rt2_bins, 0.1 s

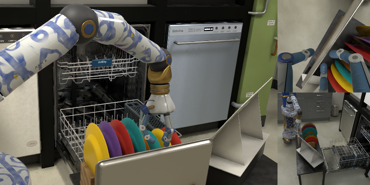R 637 -64 725, -8 -20 -98, 28 93 -22, 38, tips 0 -33 145, 21 12 143, -21 12 143. Base. Camera -130 -716 1264, 66 66 -36, 72 -69 6

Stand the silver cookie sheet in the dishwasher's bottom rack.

0 128 128 128 128 128 128 172 128 121 130 139 135 131 117 134 131 128 128 128
